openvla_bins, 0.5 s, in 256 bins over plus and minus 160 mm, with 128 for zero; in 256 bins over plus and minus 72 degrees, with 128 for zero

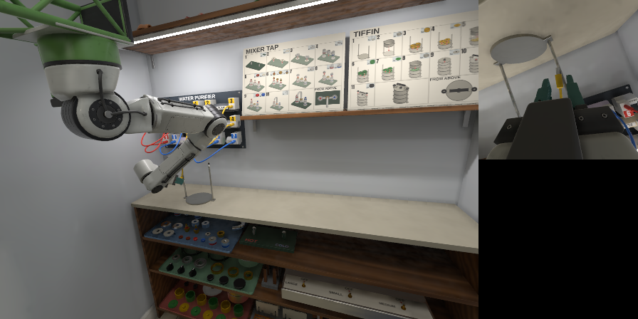R -305 103 1076, 31 26 92, -90 -23 37, 33. Base. Camera 476, -7 -96 -26

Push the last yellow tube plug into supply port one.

135 124 142 128 128 128 88 128 128 128
